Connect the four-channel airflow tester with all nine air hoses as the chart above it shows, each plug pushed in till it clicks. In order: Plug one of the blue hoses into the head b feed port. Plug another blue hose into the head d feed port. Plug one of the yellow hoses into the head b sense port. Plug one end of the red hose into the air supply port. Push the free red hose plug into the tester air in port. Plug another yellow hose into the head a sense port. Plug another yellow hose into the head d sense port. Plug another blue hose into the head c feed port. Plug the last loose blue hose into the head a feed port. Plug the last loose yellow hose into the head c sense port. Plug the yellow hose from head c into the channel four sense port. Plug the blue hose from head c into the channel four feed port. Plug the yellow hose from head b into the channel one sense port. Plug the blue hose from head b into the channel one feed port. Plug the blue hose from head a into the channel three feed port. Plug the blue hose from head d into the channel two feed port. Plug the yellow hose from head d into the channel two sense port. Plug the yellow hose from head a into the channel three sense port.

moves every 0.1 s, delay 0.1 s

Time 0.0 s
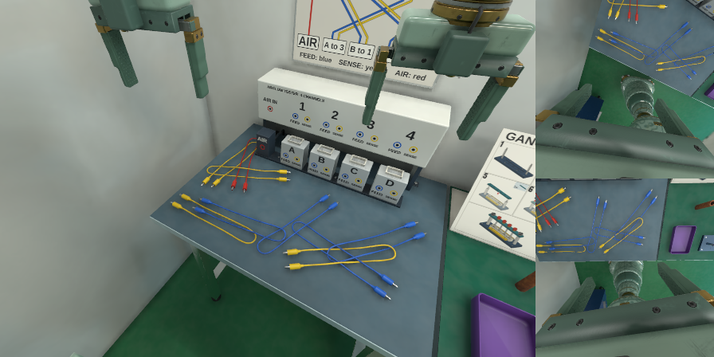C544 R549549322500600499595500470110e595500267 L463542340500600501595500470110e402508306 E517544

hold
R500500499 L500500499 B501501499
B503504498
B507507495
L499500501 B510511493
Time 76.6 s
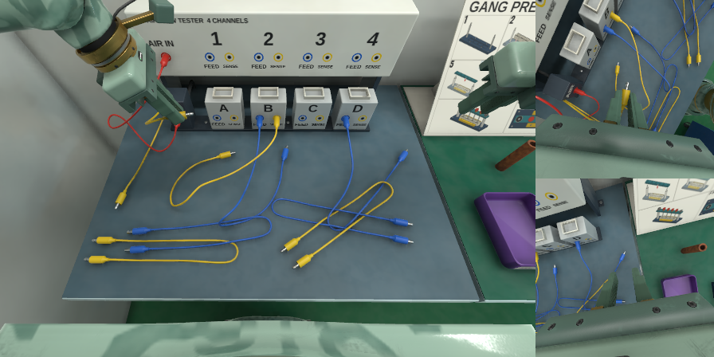C559 R586577329500594534600500499026e634524255 L462582332533594509527500404011e384527286 E500559

L514510507500481500500e512494510
L512514506501482500500
L511515505501482500500
L510516505500481500500
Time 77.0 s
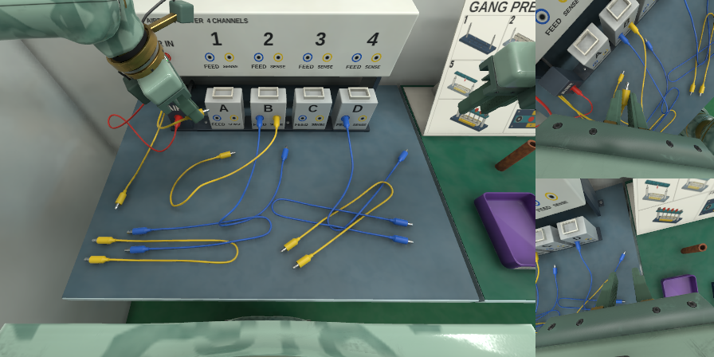C559 R586577329500594534600500499026e634524255 L468586336529594518553500415011e390525290 E500559

L509516505500482500500
L509517505500482500500
L510517505500481500500
L510517505500481500500
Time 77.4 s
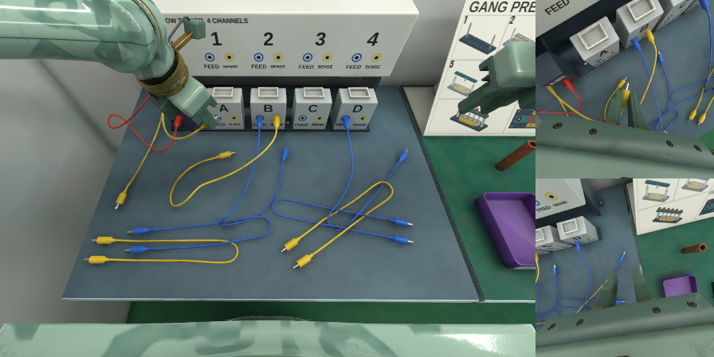C559 R586577329500594534600500499026e634524255 L472593338523594525574500433011e396526295 E500559

L509517505500482500500
L508517505500482500500
L507516506501481500500
L507516507501481500500
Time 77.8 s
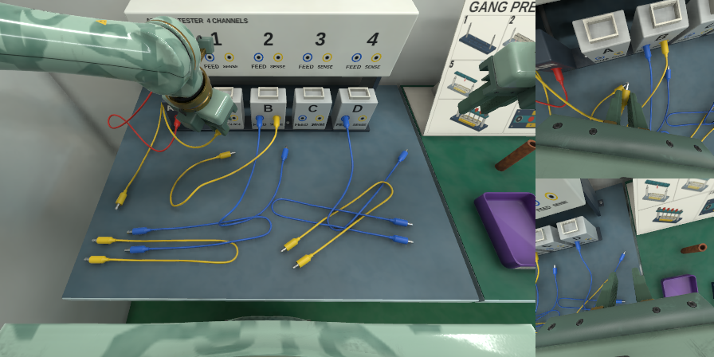C559 R586577329500594534600500499026e634524255 L476601341515594530590500457011e404528300 E500559

L506516508500482500500
L505516510500482500500
L504516514500483500500
L502518519500485500500
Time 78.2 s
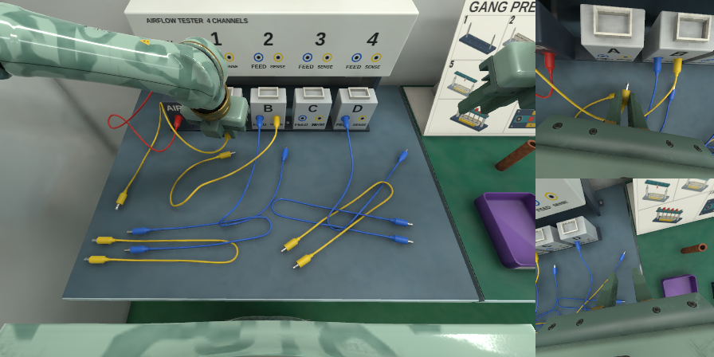C559 R586577329500594534600500499026e634524255 L479609346505594534599500487011e415532305 E500559

L500514517500490500500
L499506509501495500500
hold
L500499499
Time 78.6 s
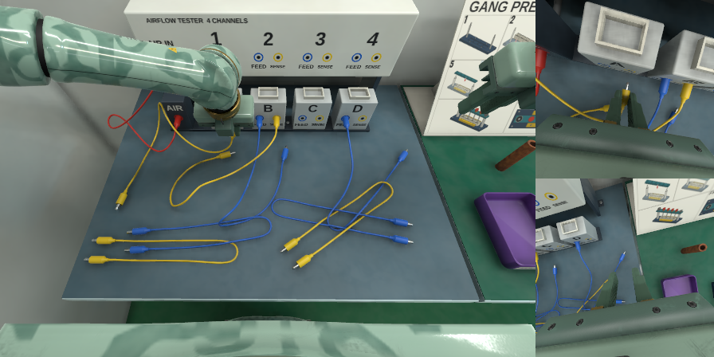C559 R586577329500594534600500499026e634524255 L479614351500594534600500500011e418534306 E500559

hold
L500499502
L499498507501500500500
L499499509501499500500
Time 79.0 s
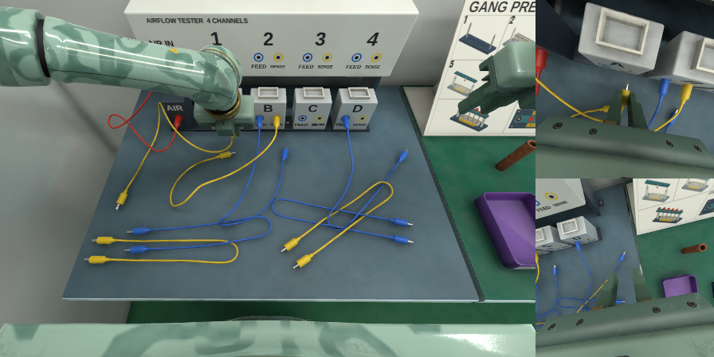C559 R586577329500594534600500499026e634524255 L479614352500594534600500499011e418535306 E500559

L500499509
L500499508
L500500508
L500500508
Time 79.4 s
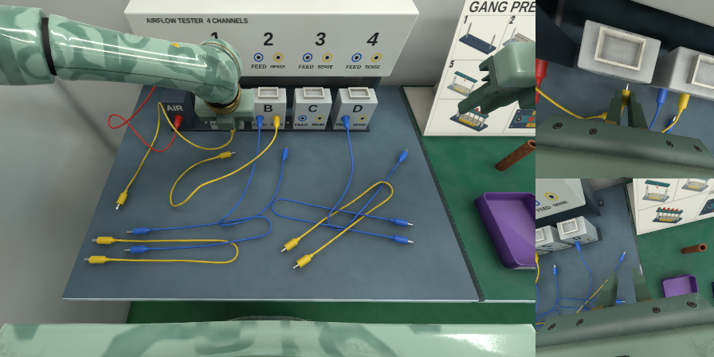C559 R586577329500594534600500499026e634524255 L479614356500594535600500500011e419535306 E500559

L500499509501500500500
L500499510
L500499510
L500500510
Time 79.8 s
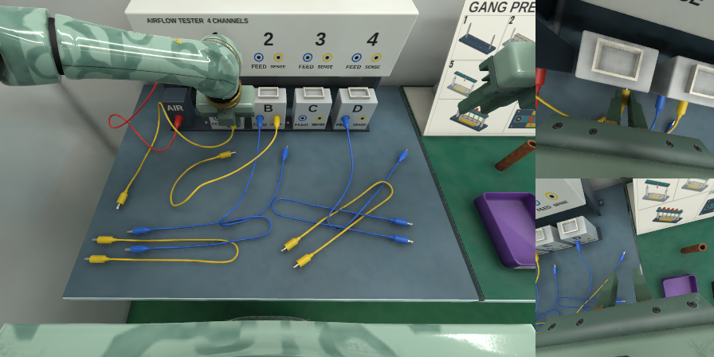C559 R586577329500594534600500499026e634524256 L479614359500594534600500500011e421536307 E500559

hold
L500499504
L500499501
L500499500
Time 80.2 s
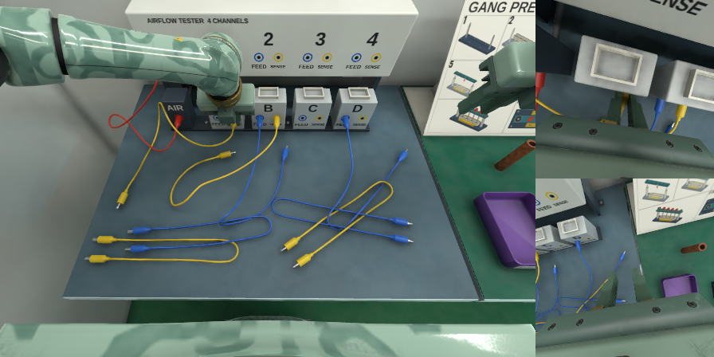C559 R586577329500594534600500499026e634524256 L480614360500594534600500500011e421537307 E500559

L500499500
hold
L500499500
hold
R498501498500504500500 L500499500500500500514
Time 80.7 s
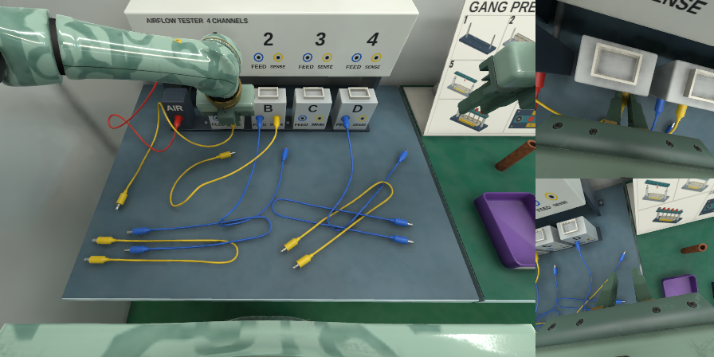C559 R586577329500594534600500499026e634524255 L479614359500594535600500500011e421536307 E500559

R494503495500512500500
R491505493500517500500 L499492497e498491500
R491506491500519500500 L497479492
R491506491500519500500 L491466488
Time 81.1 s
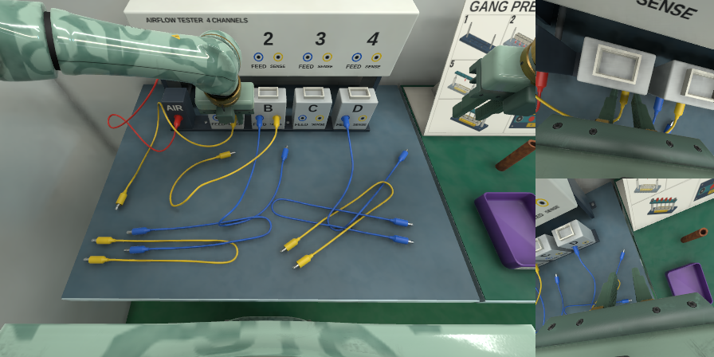C559 R584578327507594534598500481026e633523257 L479611358500594535600500500025e421534307 E500559

R491505491500519500500 L483456486
R490505491499519500500 L476453486
R490506491499518501500 L473454488
R491506492500518500500 L470457487
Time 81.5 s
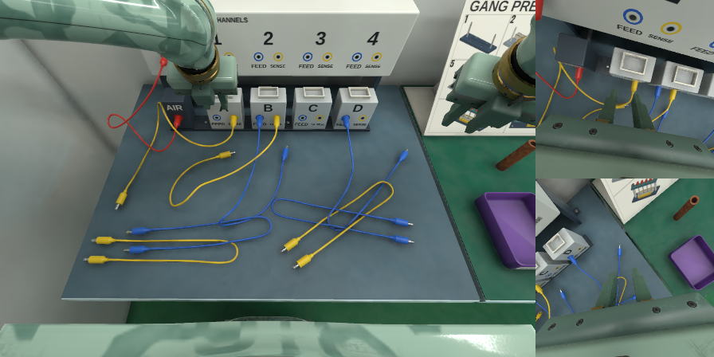C559 R580581323516594530589500454026e630521264 L471593353500593536600500500025e411523303 E500559

R491506491500518500500 L467462485
R490505491500519500500 L460470483
R490505491500519500500 L454483481
R490506491500519500500 L450493479
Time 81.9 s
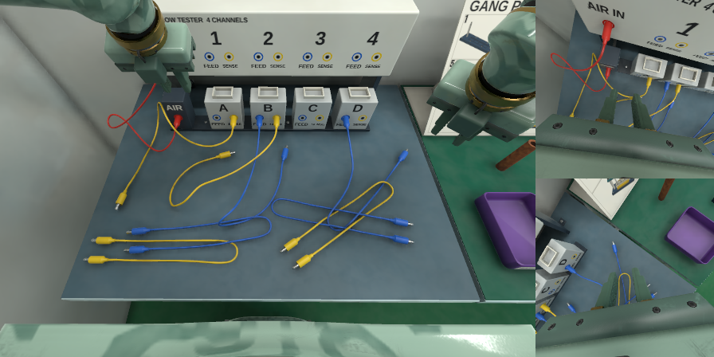C559 R576584319524594524572500431026e626520270 L456578346500593536600500500025e396514293 E500559

R490506491500519500500 L449496478
R491506491500518500500 L449496479499501501500
R491506491500518501500 L449497478
R490506490500519501500 L449497478e469513455
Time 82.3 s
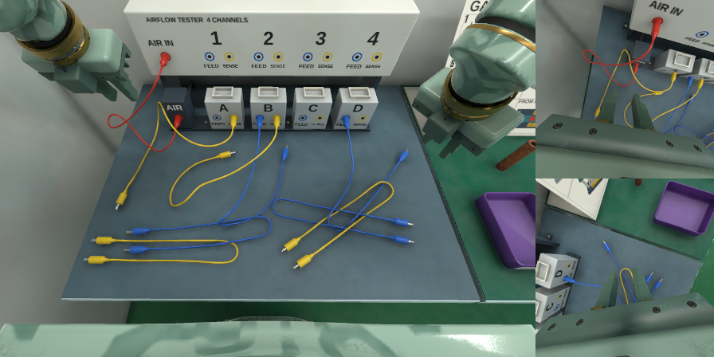C559 R572586316530594517550500413026e621520277 L434576337501594535600500499025e379517277 E500559

R490505490500519500500 L449497478e473514453
R490505490500519500500 L459497483
R490506491500518500500 L480499491
R491506491499518500500
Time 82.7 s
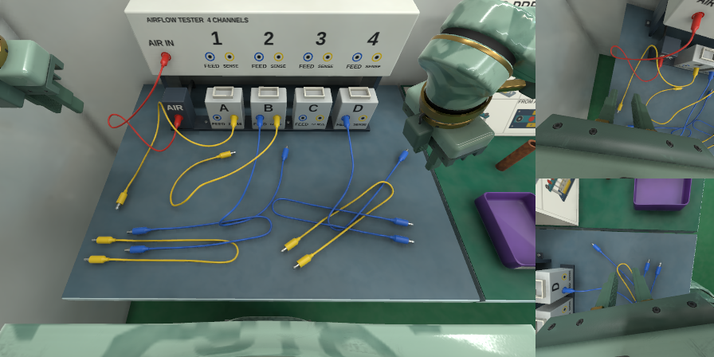C559 R567589312533594508523501403026e617522283 L416575330501594535600500499025e367524258 E500559

R491507491499519501500
R489506491500519501500 L500500499499500500500
R489505490500518500500 L500500499
R489505490500518500500
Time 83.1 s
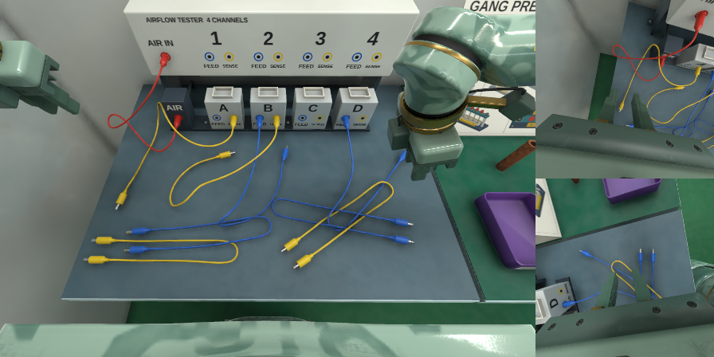C559 R562592307534594497491500400026e612526289 L416575329501594534600500499025e367524257 E500559

R490506491500519500500
R490506491500519500500
R489506490500518500500
R489506490500518500500
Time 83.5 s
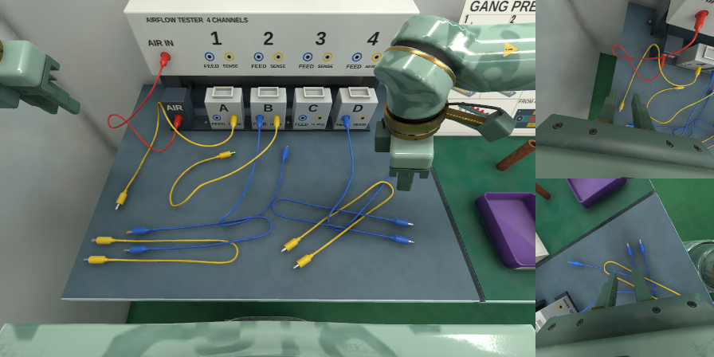C559 R558594304532594489467500406026e609529291 L416575329500594534600500499025e367524257 E500559

R489506491500518501500
R489506491500519501500
R489506491500519500500
R489506491500519500500
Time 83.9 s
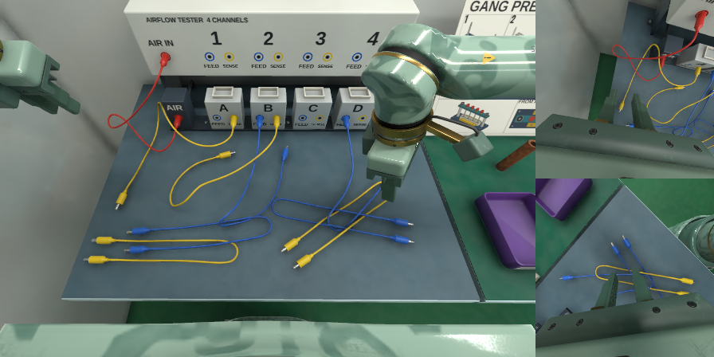C559 R553597300528594480442500419026e608535293 L416575329500594534600500499025e367524257 E500559

R488506490500519500500
R488506490500518501500
R488506491500518501500
R489505492500519500500
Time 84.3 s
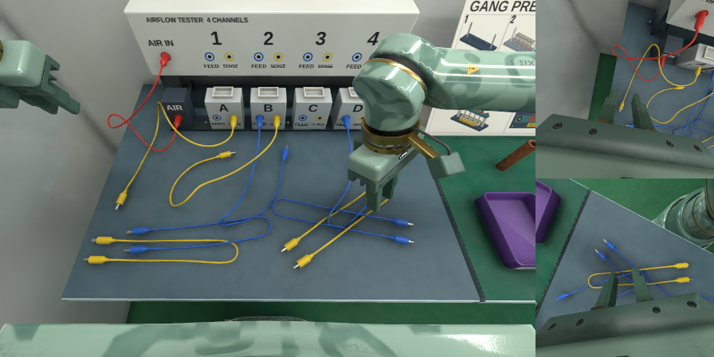C559 R548600296521594474422500438026e607542293 L416575329500594534600500499025e367524257 E500559

R488505492500519500500
R488506491500519500500
R488506491500519501500
R488506492500518501500
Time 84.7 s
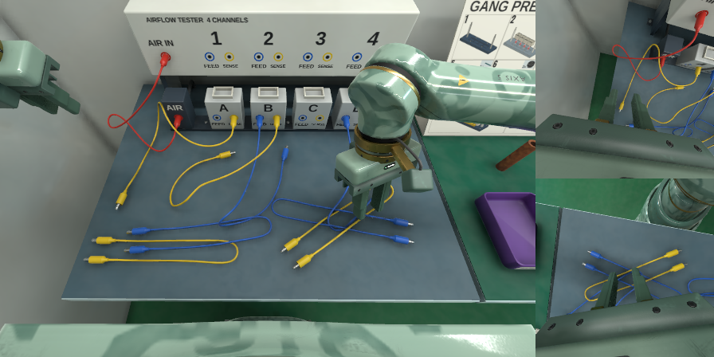C559 R543602293513594469407501463026e606548292 L416575329500594534600500499025e367524257 E500559

R488506492500518500500
R488506491500519500500
R488506492500519500500
R489506493500518501500
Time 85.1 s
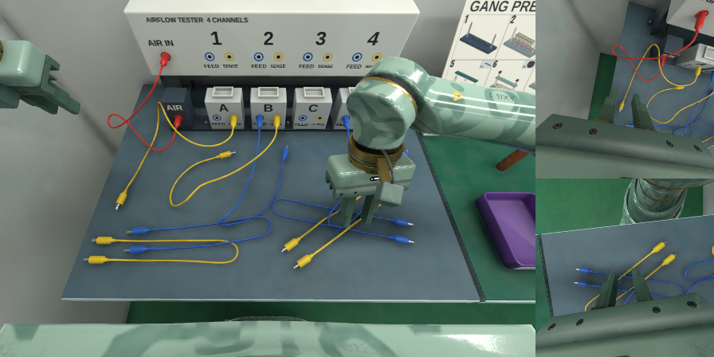C559 R538605289504594466400500491026e606556291 L416575329501594534600500499025e367524257 E500559

R488506492500518501500
R488506492500519500500
R488505492500519500500
R488505493500519500500
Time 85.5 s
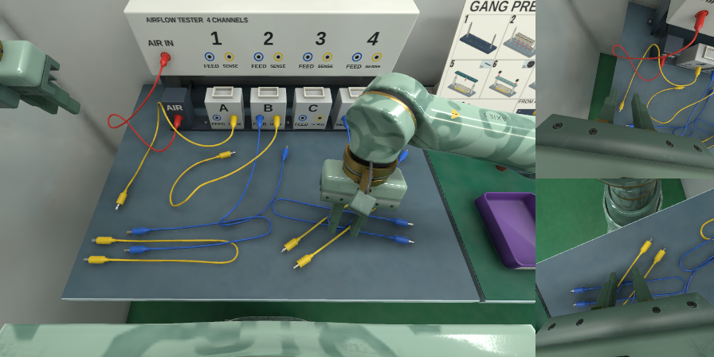C559 R532608286494594467402500519026e606563288 L416575329500594534600500499025e367524257 E500559

R488506492500519501500
R488506493500518501500
R488506493500518500500
R488506493500519500500
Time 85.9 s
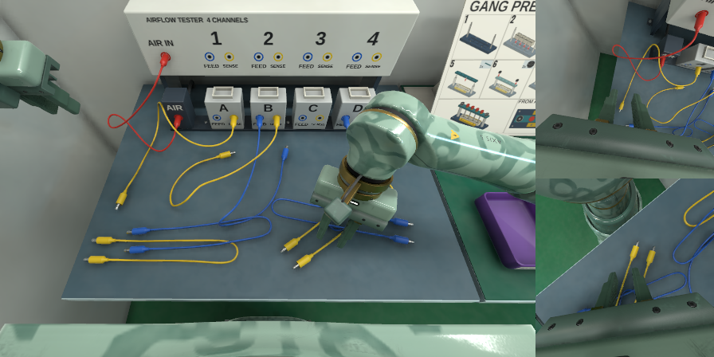C559 R527610283485594470411500545026e605570284 L416575329500594534600500499025e367524257 E500559

R488505493500519500500
R489505493500518500500
R489506493500519500500
R489506493500519501500
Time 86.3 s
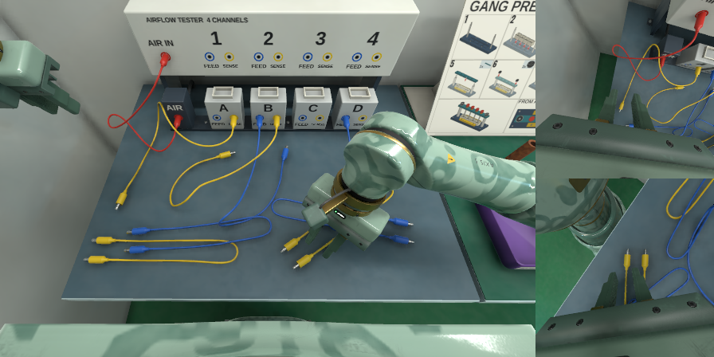C559 R522613280477594475427500569026e604577281 L416575329500594534600500499025e367524257 E500559

R488506493500518501500
R491504495500514500500
R496502497500507500500
R499500499
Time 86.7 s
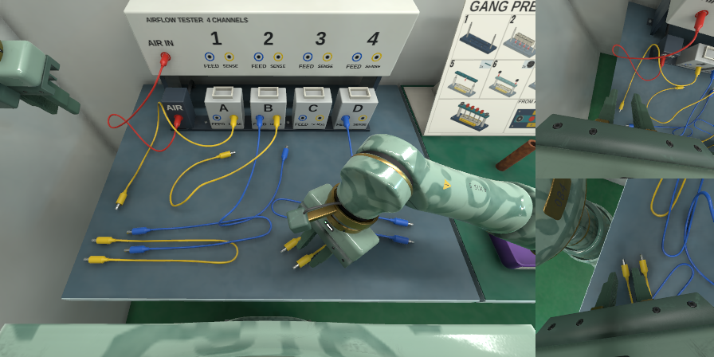C559 R518615278472594481445500584026e602583277 L416575329500594534600500499025e367524257 E500559

hold
hold
R500511499
R500522499
R501522499
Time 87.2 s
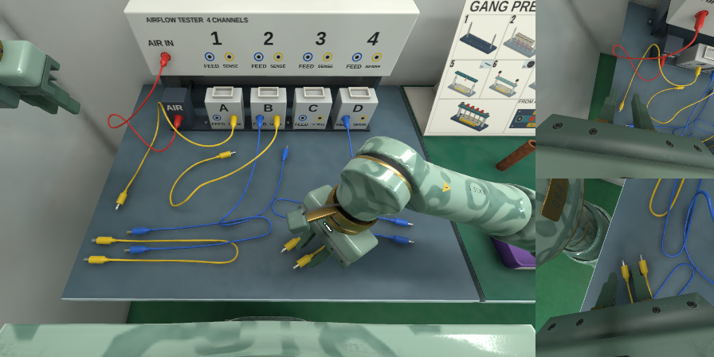C559 R518617278471594482446500584026e602584275 L416575329500594534600500499025e367524257 E500559

R501517499
R500512499
R500509500
R500504500
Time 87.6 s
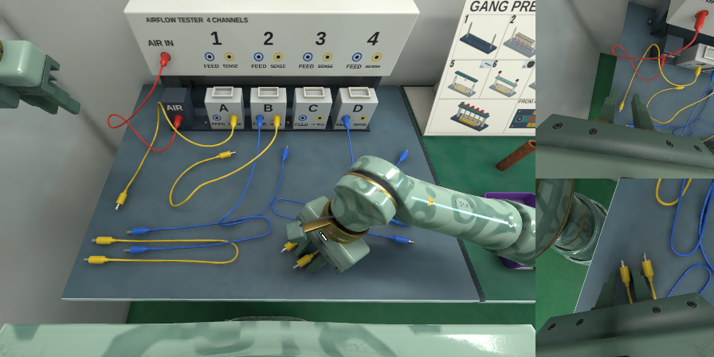C559 R518625277471594481445500584026e603586272 L416575329500594534600500499025e367524257 E500559

hold
hold
R500501500500500500474
hold
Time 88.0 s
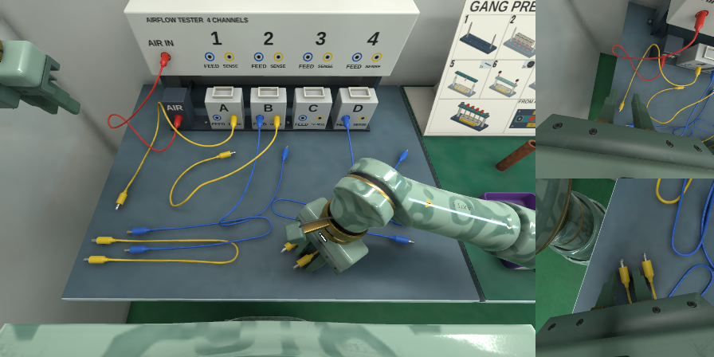C559 R518626278471594481446500584024e603587271 L416575329500594534600500499025e367524257 E500559

hold
hold
R499495502501499500500
R500484505501496500500
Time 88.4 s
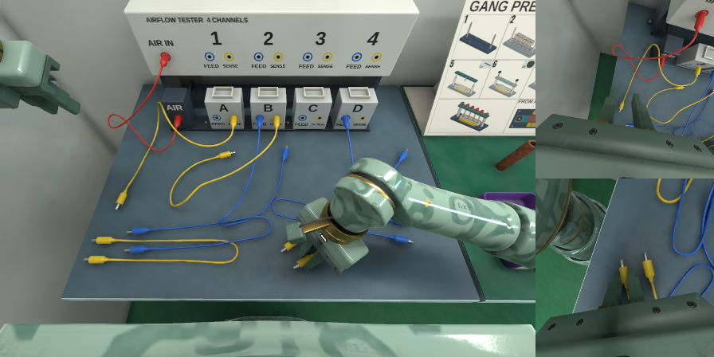C559 R518626278472594481445500584012e603586272 L416575329500594534600500499025e367524257 E500559

R500478506500491500500
R500480505499486500500
R501483504500483500500
R501484503500482500500
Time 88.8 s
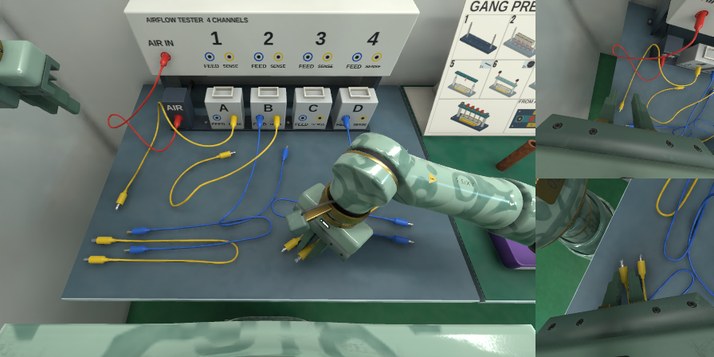C559 R518618280475594477433500574012e601582278 L416575329500594534600500499025e367524257 E500559

R501484503500481500500
R502485503500481500500
R502485503500481500500
R501484504500481500500
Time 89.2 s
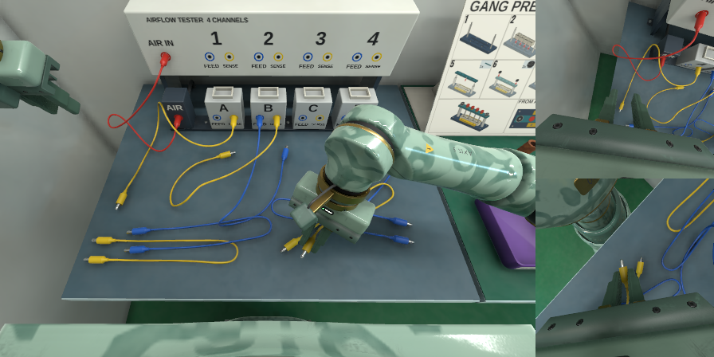C559 R519611281482594471415500552012e599575286 L416575329500594534600500499025e367524257 E500559

R501484504500481500500
R501484504500482500500
R502484504500482499500
R502484504500481500500
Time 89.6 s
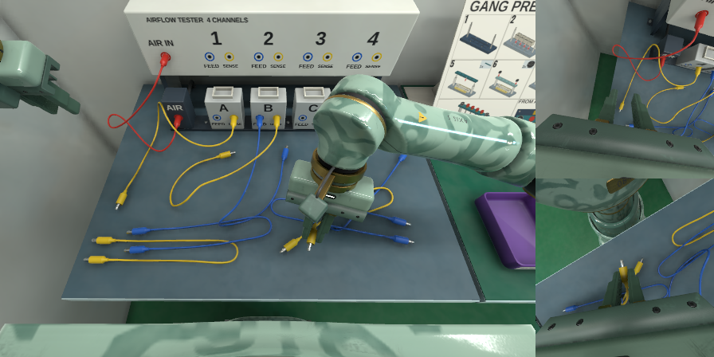C559 R519603284492594467403500523012e594565294 L416575329500594534600500499025e367524257 E500559

R502485504500481500500
R502485505500481500500
R503485506500481500500
R503485507500482500500
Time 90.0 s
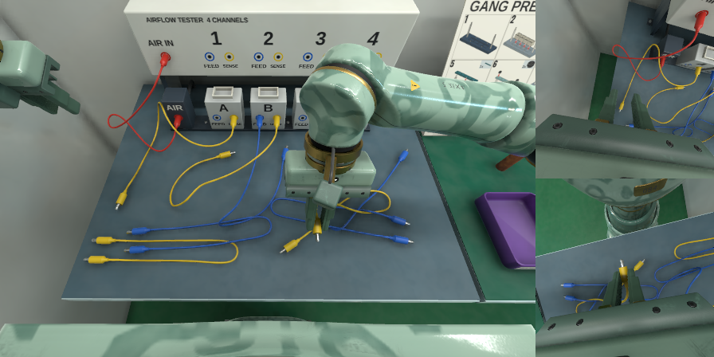C559 R520598286501594466400500498012e592558298 L416575329500594534600500499025e367524257 E500559

R505486508500482500500
R506488510500481500500e494480506
R507490511501481500500e495481505
R508492512501481499500
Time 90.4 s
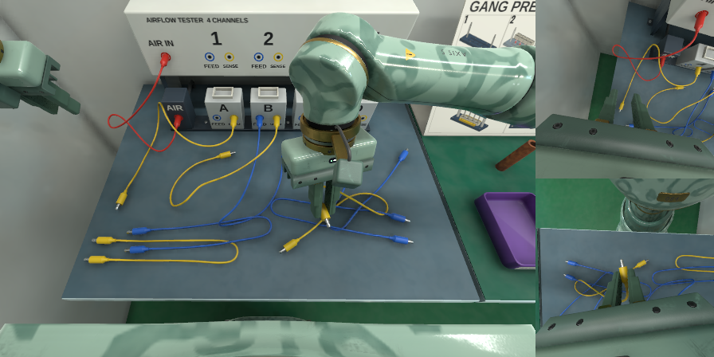C559 R522593290510594467405500470012e589549302 L416576330500594534600500499025e367524257 E500559

R510495513500481499500
R510497513500482500500
R511499513501482500500
R511501513501481500500
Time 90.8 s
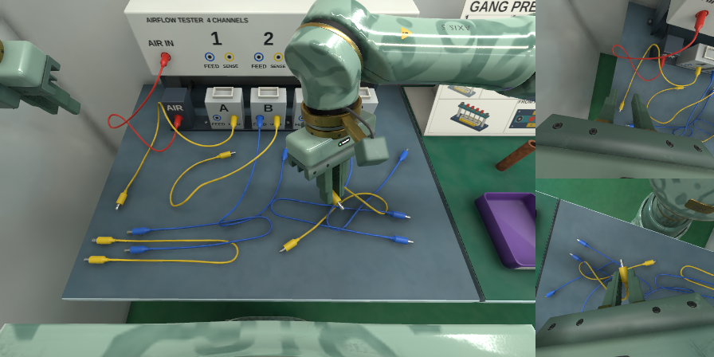C559 R527591295519594471417500445012e588540303 L416576329500594534600500499025e367524257 E500559

R511502514500481500500
R511504514500481500500
R511505513501481500500
R510505512501481500500
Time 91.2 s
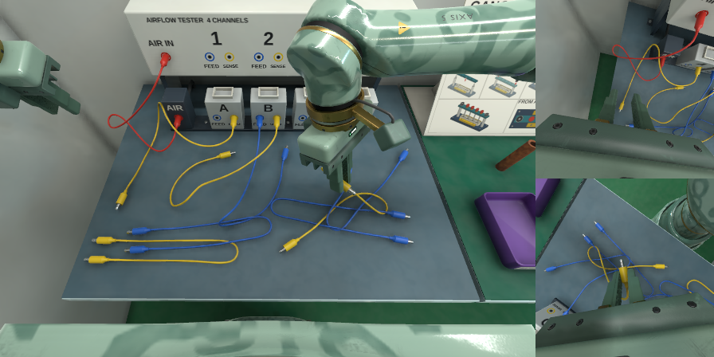C559 R531592301526594478436500423012e588534303 L416576329500594534600500499025e367524257 E500559

R508503509500486500500
hold
hold
hold
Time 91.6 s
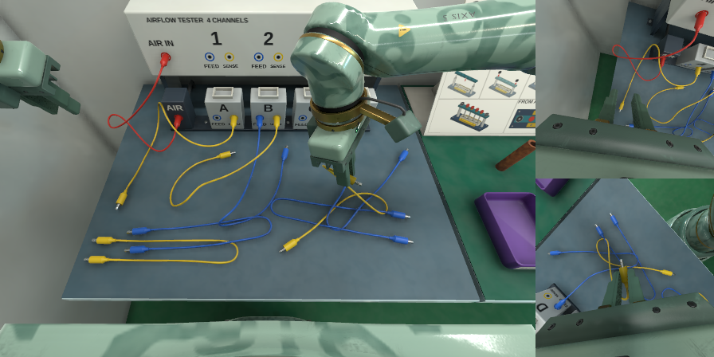C559 R534594305529594482449500414012e589531303 L416576329500594534600500499025e367524257 E500559

R500500500500499500500
R501500501500498500500
R504502505501492500500
R508504510501485500500
R510505512500482500500
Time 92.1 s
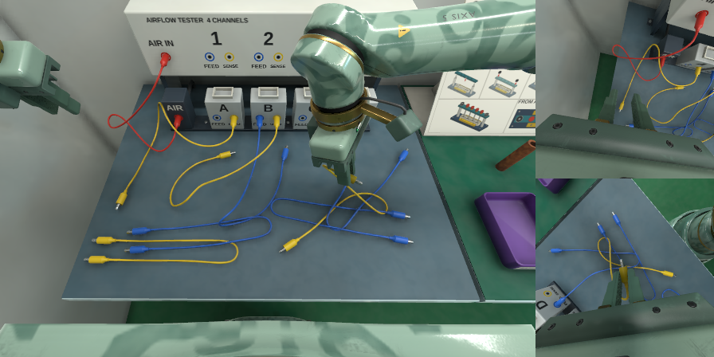C559 R535594306530594485454500411012e589530303 L416576329500594534600500499025e367524257 E500559

R510505512500481500500
R510505513500481500500
R510505513500481500500
R510504513501482500500
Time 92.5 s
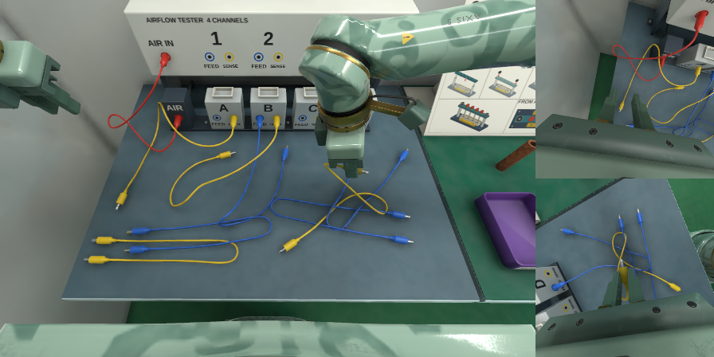C559 R539597311533594493481500402012e590527302 L416576330500594534600500499025e367524257 E500559

R510504513501482500500
R510505513500481500500
R509505512500481500500e506501497
R509505513501481500500
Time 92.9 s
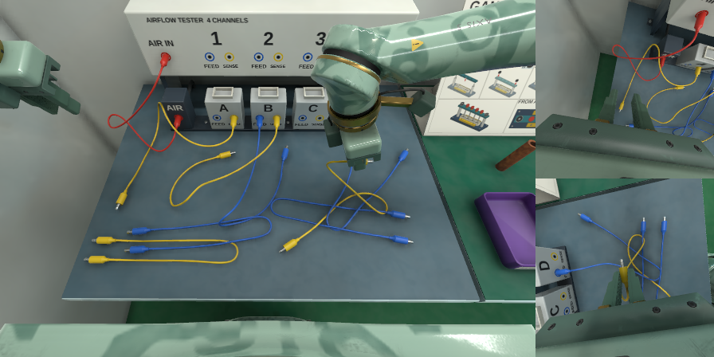C559 R543599317534594503509500400012e592525301 L416576330500594534600500499025e367524257 E500559

R510505513501481500500
R509505513500481500500
R509505512500482500500
R509505512500482500500
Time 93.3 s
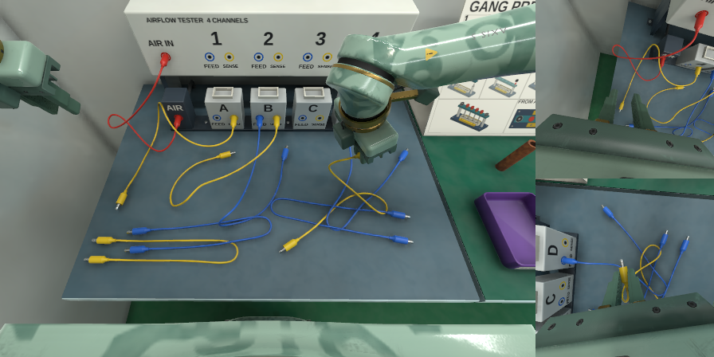C559 R547601323531594512537500407012e596525299 L416576330500594534600500499025e367524257 E500559

R509505512500481500500
R509504513501481500500
R509505513501482500500
R508505512501482500500
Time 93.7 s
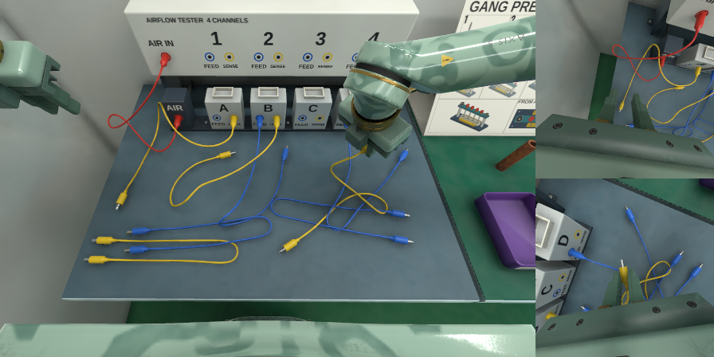C559 R551604328527594521562500421012e601525297 L416576330501594534600500499025e367524257 E500559

R508505512500481500500
R508505513500481500500
R507505513501482500500
R507506512501482500500
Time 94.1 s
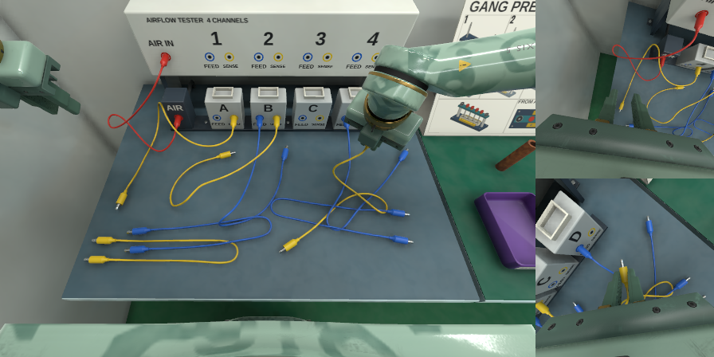C559 R555607335519594528583500444012e606526293 L416576330501594534600500499025e367524257 E500559

R507506512500481500500
R506506513500481500500
R505506513500482500500
R504507513501482500500
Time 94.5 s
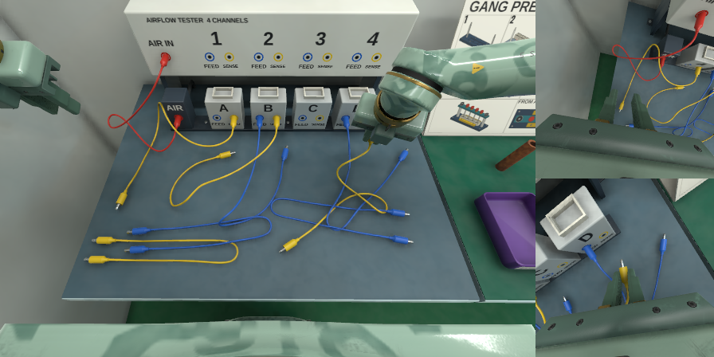C559 R557609340511594532594500467012e609527291 L416576330500594534600500499025e367524257 E500559

R503508513501482500500
R502511517500483500500
R501513519500487500500
R500508513501492500500
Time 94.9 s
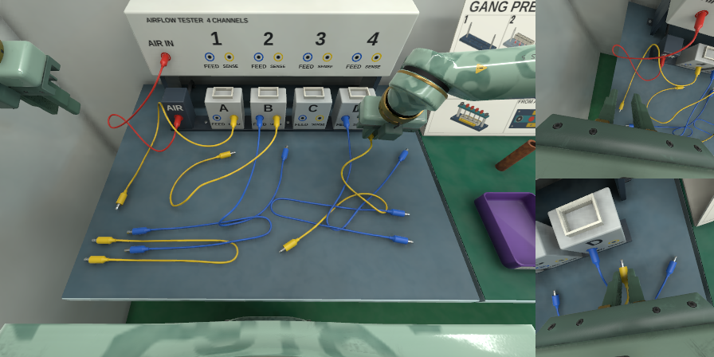C559 R559613346502594534600500493012e610529290 L416576330500594534600500499025e367524257 E500559

R499502504
hold
R500499499
R500499500
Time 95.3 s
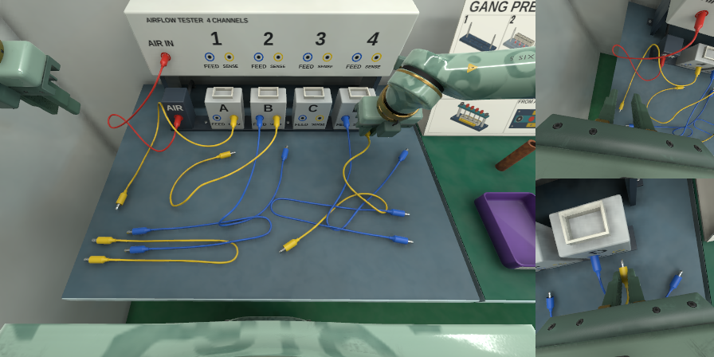C559 R559616350500594534600500500012e610531291 L416576330500594534600500499025e367524257 E500559

R500499503502500500500
R499500506503500500500
R499500507
R499499508501500500500
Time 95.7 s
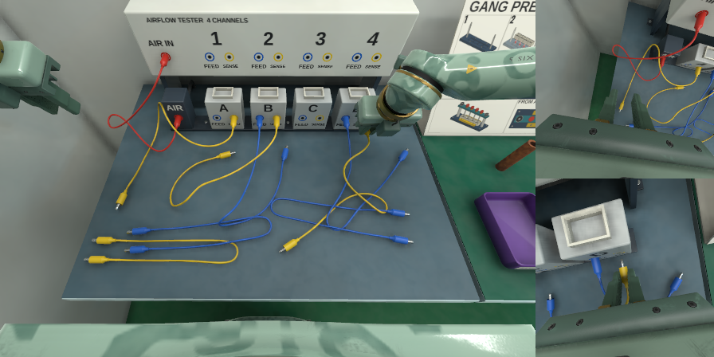C559 R559616351500593536600500500012e609531291 L416576330500594534600500499025e367524257 E500559

R500499508
R500500508
R500500509
R501500510
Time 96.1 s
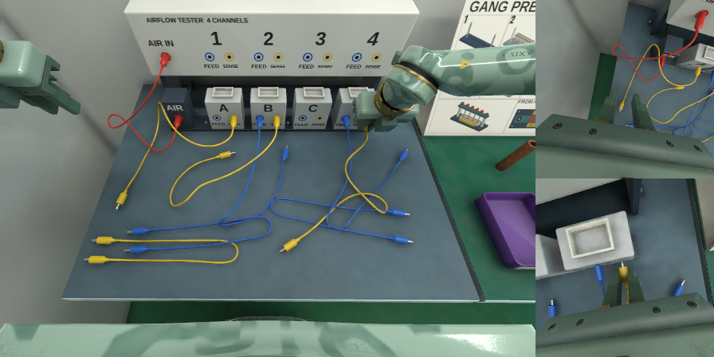C559 R558616355500593537600500500012e608532293 L416576330500594534600500499025e367524258 E500559

R501500510
R501500510
hold
hold
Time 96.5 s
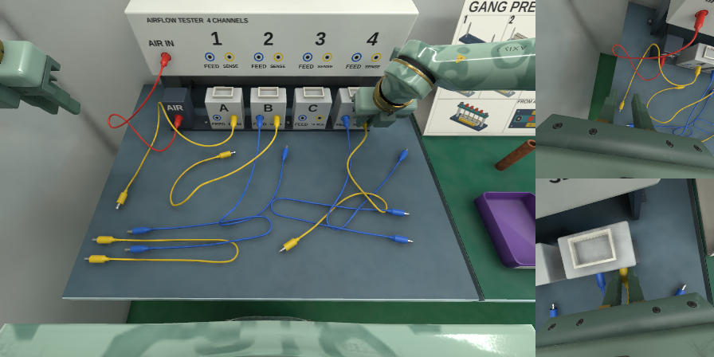C559 R558616357500593536600500500012e606532294 L416576330500594534600500499025e367524258 E500559

R501500503 L500500501
R501500501
R500500500
hold
